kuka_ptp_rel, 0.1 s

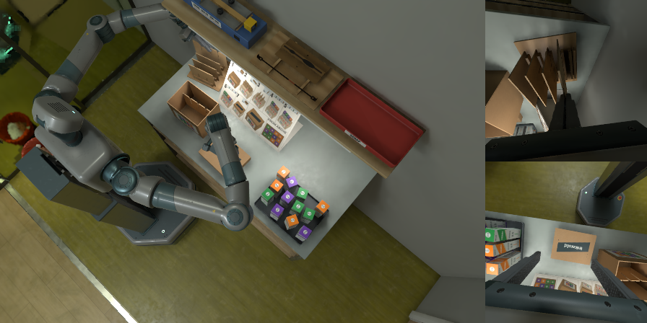R joints 96 69 -79 128 -78 102 -120, 443 -361 258, 0 0 -100, 0 100 0, 128. L joints 81 28 -80 66 105 -63 -45, 790 77 160, 15 -59 -79, 97 23 1, 2. Torso joints 754. Base. Camera 181 -809 1723, 17 22 -96, 67 -74 -5

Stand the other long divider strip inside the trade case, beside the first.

R: PTP_REL {A1 0.11, A2 -0.02, A3 0.06, A4 -0.04, A5 0.13, A6 0.10, A7 0.02}
L: PTP_REL {A1 0.22, A2 2.24, A3 -0.52, A4 1.31, A5 1.33, A6 -0.14, A7 -0.90}
L: GRIP(0.1)
SET_torso({t1 -1.0})
